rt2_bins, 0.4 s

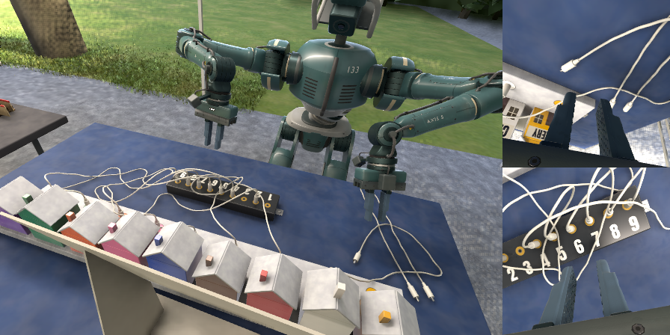R 466 -295 171, 21 -5 -98, -17 -99 1, 24. L 535 182 111, 49 16 -86, -30 95 0, 24. Base. Camera 1067 -26 597, -77 -19 -62, -29 96 7

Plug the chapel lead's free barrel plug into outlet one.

0 128 128 128 128 128 128 200 128 131 108 138 94 50 200 128 128 128
